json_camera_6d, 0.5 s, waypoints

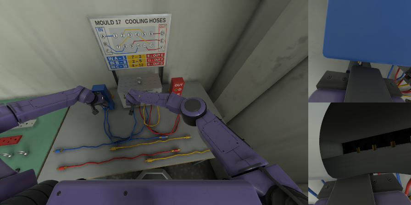R -160 16 783, -21 26 94, 98 0 22, 15. L -349 11 728, 10 26 96, 97 -22 -5, 15. Base. Head 0 52. Camera 1538, 0 -62 -79
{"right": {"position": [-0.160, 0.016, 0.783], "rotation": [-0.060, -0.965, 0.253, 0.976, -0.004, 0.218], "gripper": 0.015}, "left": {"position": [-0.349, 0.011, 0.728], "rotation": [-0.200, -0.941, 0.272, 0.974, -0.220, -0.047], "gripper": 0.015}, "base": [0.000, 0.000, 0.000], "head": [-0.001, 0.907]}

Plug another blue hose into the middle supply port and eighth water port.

{"right": {"position": [-0.161, 0.015, 0.784], "rotation": [-0.063, -0.965, 0.253, 0.975, -0.005, 0.222], "gripper": 0.000}, "left": {"position": [-0.350, 0.007, 0.734], "rotation": [-0.201, -0.945, 0.258, 0.974, -0.220, -0.046], "gripper": 0.000}, "base": [0.000, 0.000, -0.001], "head": [0.002, 0.905]}
